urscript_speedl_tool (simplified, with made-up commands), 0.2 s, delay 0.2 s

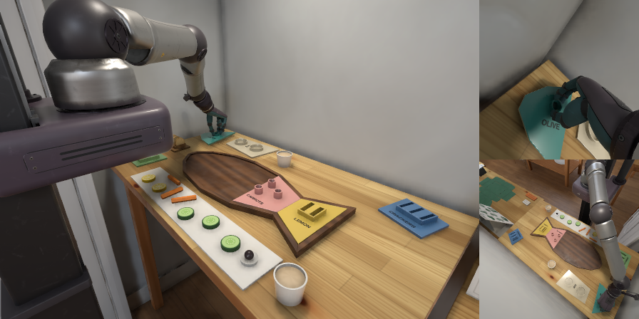R -119 381 1186, 0 100 0, 64 0 77, 22, tips 16 29 124, 23 66 125, 6 66 125, -9 40 59, -21 39 54. Base. Camera 413, -1 40 91, 100 2 0

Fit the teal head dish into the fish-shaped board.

speedl(in_tool([-0.157, -0.179, -0.031, 0.03, 0.00, 0.29]), a=5)
rq_move(237)
set_thumb([0.000, 0.000, 0.000])
set_index([0.000, 0.000, 0.000])
set_middle([0.000, 0.000, 0.000])
set_ring([0.000, 0.000, 0.000])
set_little([0.000, 0.000, 0.000])
set_base([0.000, 0.000, 0.00])
